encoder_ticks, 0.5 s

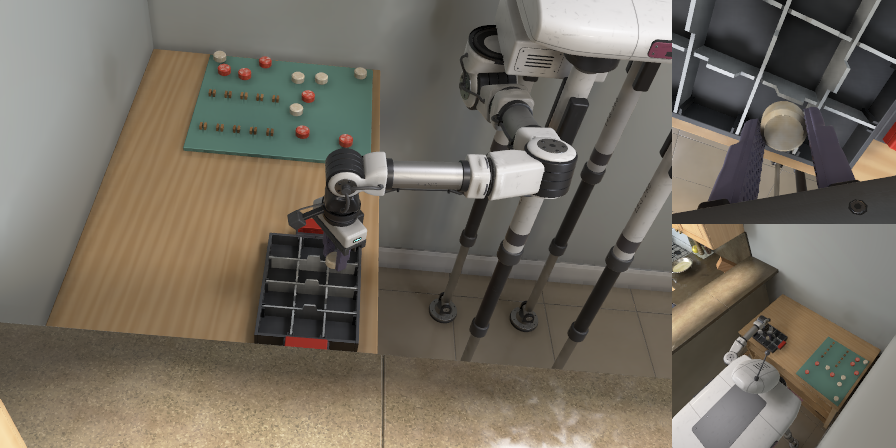R joints -103 103 88 99 77 90 -32, 551 408 90, 0 0 -100, 58 -81 0, 31. Torso joints 597. Base. Camera 602 1287 1140, -4 -68 -74, -100 -3 8
875,3218,3054,3176,2924,3067,1686,31,597,0,0,2048

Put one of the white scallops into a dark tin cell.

904,3199,3089,2953,2947,3076,1792,30,597,0,0,2048
